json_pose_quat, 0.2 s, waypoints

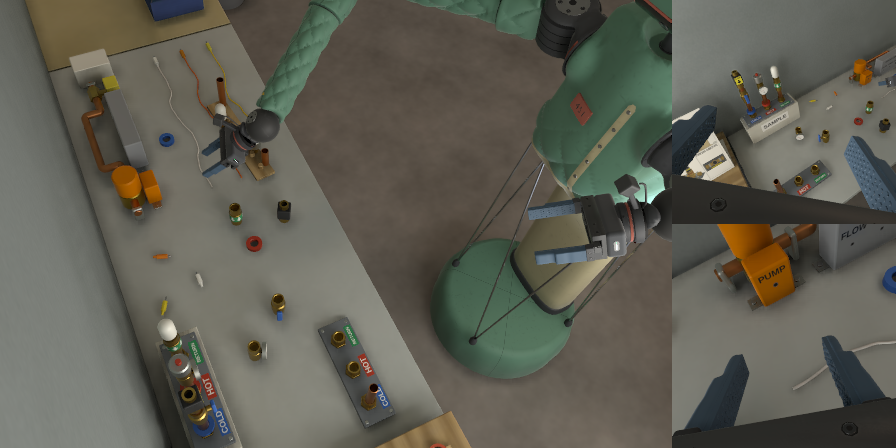R 932 -487 116, 72 -21 -66, -30 -95 -2, 64. L 568 258 660, 82 -42 -38, -55 -75 -38, 110. Base. Camera 1135 555 1523, -27 -44 -86, -90 43 6
{"right": {"position": [0.932, -0.487, 0.116], "rotation": [0.054, 0.900, -0.145, 0.408], "gripper": 0.064}, "left": {"position": [0.568, 0.258, 0.660], "rotation": [0.014, 0.750, -0.357, 0.556], "gripper": 0.110}, "base": [0.000, 0.000, 0.000]}

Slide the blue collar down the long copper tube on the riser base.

{"right": {"position": [0.947, -0.550, 0.112], "rotation": [0.068, 0.896, -0.176, 0.402]}, "left": {"position": [0.568, 0.258, 0.661]}}
